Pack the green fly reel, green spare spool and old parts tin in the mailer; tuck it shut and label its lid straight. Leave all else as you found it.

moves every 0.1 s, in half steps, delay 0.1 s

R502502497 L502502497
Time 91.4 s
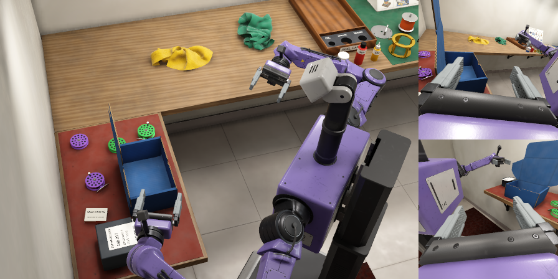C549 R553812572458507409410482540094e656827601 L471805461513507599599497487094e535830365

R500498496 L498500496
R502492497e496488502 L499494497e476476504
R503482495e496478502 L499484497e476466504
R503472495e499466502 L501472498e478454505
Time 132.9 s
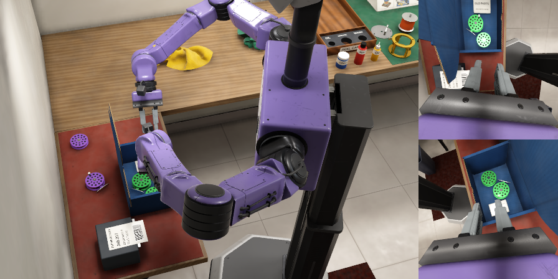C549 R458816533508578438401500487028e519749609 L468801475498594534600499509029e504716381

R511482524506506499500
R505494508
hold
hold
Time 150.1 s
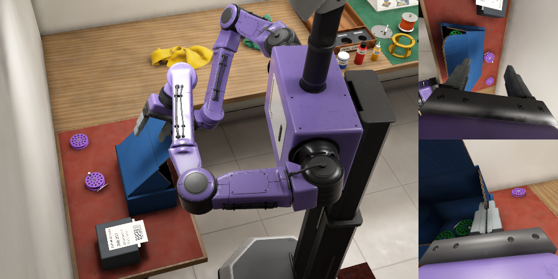C549 R454827536405516473472500596006e531767611 L460786500456588483414453482068e500755423

L498504522515494495500
hold
hold
hold
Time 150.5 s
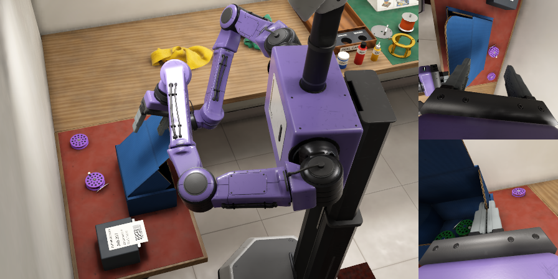C549 R454827536405516473472500596006e531767611 L459787504460591488413458475068e501759426

L502500497
hold
L501500498
L502498501
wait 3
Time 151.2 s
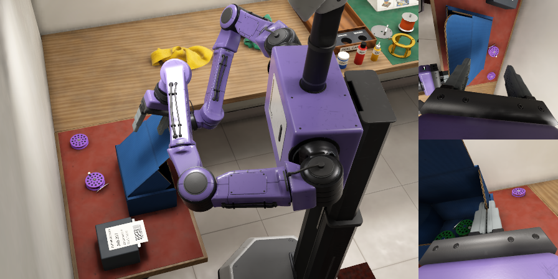C549 R454827536405516473472500596006e531767611 L459787505459591488413458475068e501758427

L507510497
L510520499
L521534501
L527546505
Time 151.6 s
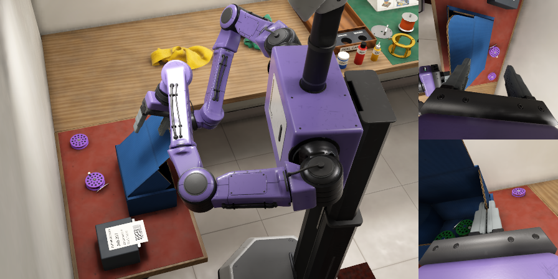C549 R454827536405516473472500596006e531767611 L460789505459591488413458475068e501759427

L532556506
L532562506
L527566505
L518570502
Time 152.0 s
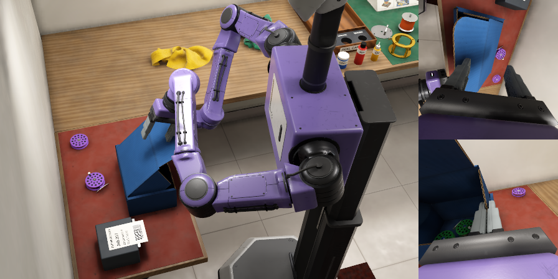C549 R454827536405516473472500596006e531767611 L465798507459591489413458475068e502765427

L508572498
L505570496
L503556495
L505542496
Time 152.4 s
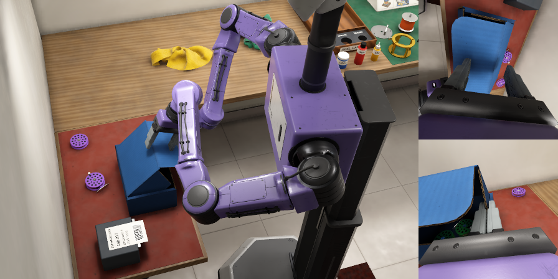C549 R454827536405516473472500596006e531767611 L466809507459591489413458475068e504773427

L505524496500500500500
R502498497499500502510
R502498497499500502508
hold
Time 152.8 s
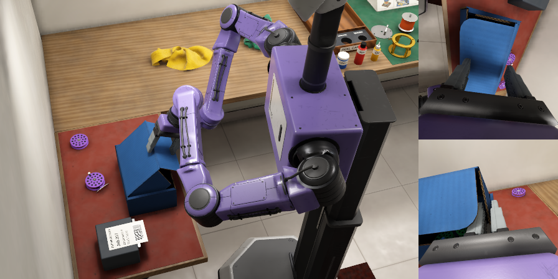C549 R454827536405516473472500596016e531767611 L467813507460591489413458475068e505776427

hold
R505502496
R519502500
R535504505
R555506511
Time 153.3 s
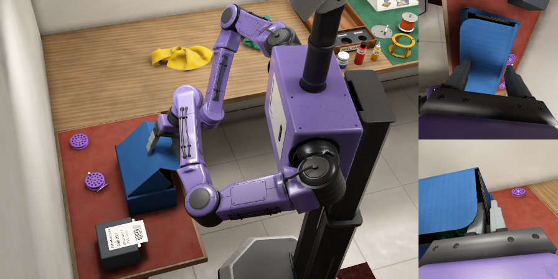C549 R455827536405516473472500596014e531767611 L467813507460591489412458475068e505776427

R564506519500502500500
R547508527
R518508532
R480510521
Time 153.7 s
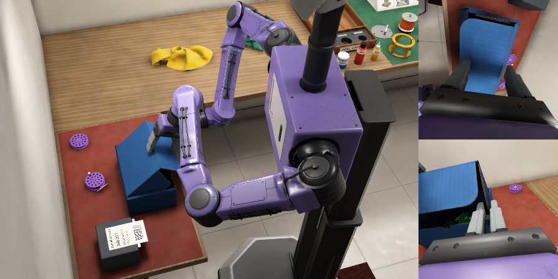C549 R464828540405516473473500596014e537765614 L467813507460591489412458475068e505776427

R456512506
R451516491
R459520486 L499504494
R475520487 L497512493
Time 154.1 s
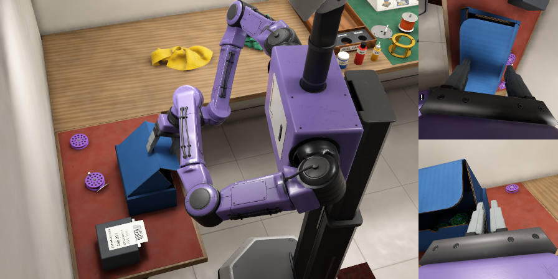C549 R459830543405516473473500596014e536765613 L467813507460591489412458475068e505776427

R489518491 L495522492
L491536492
R500510496 L486546492
L480550490
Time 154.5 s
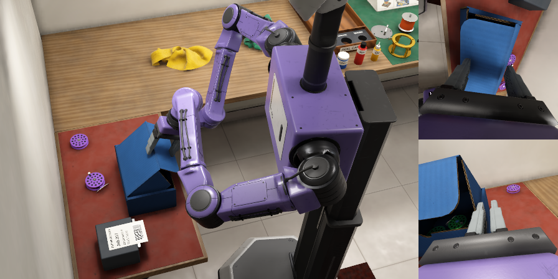C549 R455832542405515473473500596014e532767611 L466816507460591489413458475068e506777427

L479550489
L479548489502500497500
L485548490504500490500
L496538495506500480500
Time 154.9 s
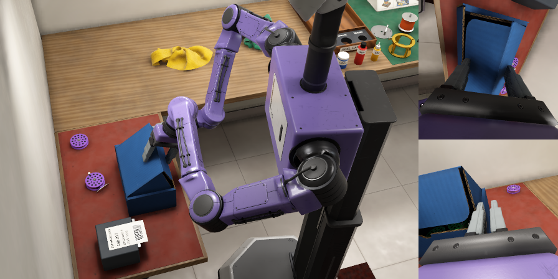C549 R455832542405515473473500596014e532767611 L463824506460591489412459475069e509782427

L510532499508500472500
L526524504509500470500
L540524508509500475500
L547524511505500484500
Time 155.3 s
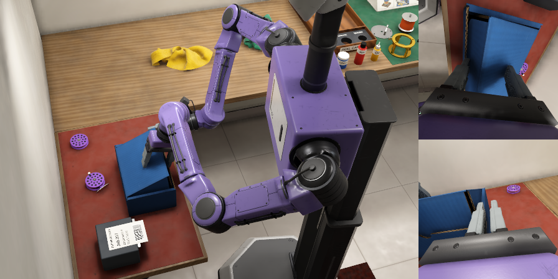C549 R455832542405515473473500596014e532767611 L463829506473596493408472474069e510785427

L549526512503500492525
L537534509
L523540505
L509538501
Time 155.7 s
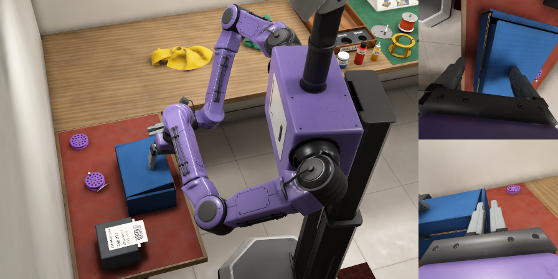C549 R455832542405515473473500596014e532767611 L471834508480598494406479473094e512788428

L506528499
L504516498
hold
hold
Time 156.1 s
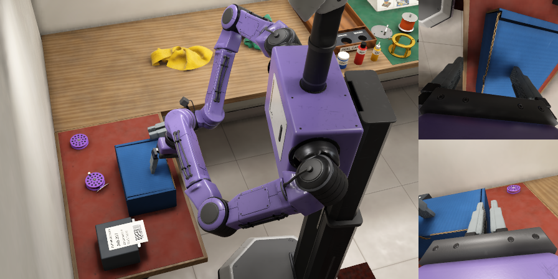C549 R455832542405515473473500596014e532767611 L472838509480598494406479473094e514791428

hold
R504496500504500498500 L501490494
R503484502506500494500 L503478488502502501500
R496472500511500490500 L507470467504504509500
R489468495516500486500 L514474443506504518500
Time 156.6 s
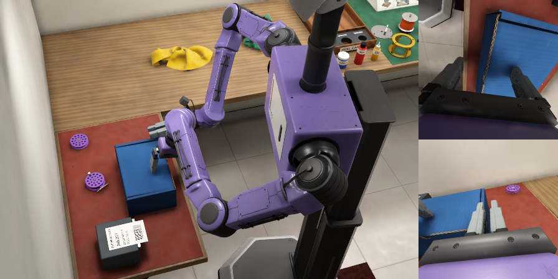C549 R455831542405517474473499596014e533766612 L472837508480598495406479474094e514790427

R482480487524498480500 L520492411506506528500
R477492481530498474500 L521510391507508535500
R473502479534498472500 L518522384506508539500
R472506480535498470500e476482492 L510522386502508542500
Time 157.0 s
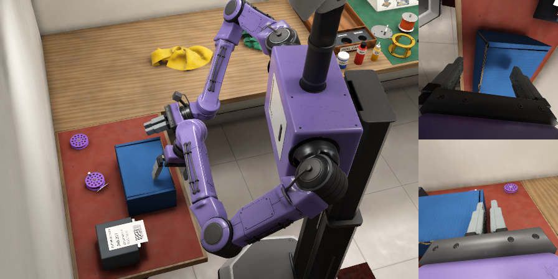C549 R451827542408531476472490596014e533761613 L475834495465594499409466476094e517792410

R474506481534498469500e473482490 L499518396497506543500
R476504482532496468500 L491512402491504544500
R479502480532492468500 L486508406489502545500
R483502478530488467500 L485506411486502545460
